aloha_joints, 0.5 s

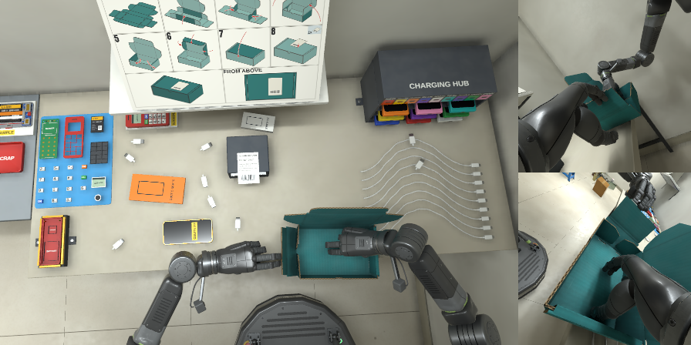R joints 41 35 -35 101 77 -83 -44, 438 -128 837, 1 1 -100, 9 100 1, 78, tips 15 0 124, 24 94 125, 6 93 125, -10 40 66, -21 39 59. L joints 30 46 -34 99 129 -58 -77, 417 105 904, 4 -71 -70, -6 70 -71, 65, tips 15 -7 124, 24 -86 125, 6 -86 124, -10 -40 66, -21 -39 60. Torso joints 267. Base. Camera 421 124 1984, 22 -1 -98, -6 -100 0
[0.529, 0.809, -0.587, 1.728, 2.253, -1.011, -1.336, 0.67, 0.015, -0.007, 0.124, 0.024, -0.086, 0.125, 0.006, -0.086, 0.124, -0.010, -0.040, 0.066, -0.021, -0.039, 0.060, 0.708, 0.606, -0.615, 1.768, 1.336, -1.455, -0.763, 0.82, 0.015, 0.000, 0.124, 0.024, 0.094, 0.125, 0.006, 0.093, 0.125, -0.010, 0.040, 0.066, -0.021, 0.039, 0.059, 0.267, 0.000, 0.000, 0.000]

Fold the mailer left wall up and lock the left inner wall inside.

[0.707, 0.610, -0.707, 1.614, 2.161, -1.075, -1.268, 0.68, 0.015, -0.007, 0.124, 0.024, -0.086, 0.125, 0.006, -0.087, 0.125, -0.010, -0.040, 0.066, -0.021, -0.039, 0.060, 0.711, 0.596, -0.640, 1.753, 1.309, -1.464, -0.753, 0.88, 0.016, 0.000, 0.125, 0.024, 0.094, 0.125, 0.005, 0.104, 0.126, -0.010, 0.040, 0.066, -0.021, 0.039, 0.060, 0.267, 0.000, 0.000, 0.000]
